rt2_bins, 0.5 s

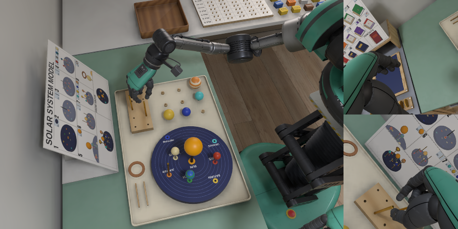R 633 -317 138, 0 0 -100, 98 22 0, 6, tips 15 32 125, 15 62 126, 6 44 74, -10 40 66, -22 39 60. L 404 252 320, 0 -1 -100, -100 -1 0, 96, tips 15 12 123, 21 -106 124, 4 -106 125, -12 -107 122, -28 -104 102. Base. Camera 717 257 911, -17 -52 -84, -94 34 -2

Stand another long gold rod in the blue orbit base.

0 128 127 104 128 128 128 255 128 134 128 129 123 128 128 128 128 128 128 128 128 128 128 128 128 128 128 128 128 0 128 128 128 128 128 128 128 128 128 128 128 128 128 128 128 128 128 128
